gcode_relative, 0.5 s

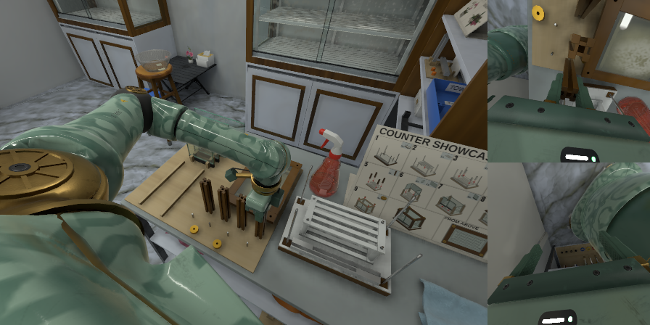R -9 -254 641, 1 0 -100, -32 95 -1, 110. L 360 249 992, 0 1 -100, 97 26 0, 24. Base. Camera 86 56 1518, 51 49 -71, 69 -72 0

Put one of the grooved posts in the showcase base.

T2 G91 G1 X0.8 Y-1.3 Z87.4 A0.0 B0.0 C0.0 S18.6
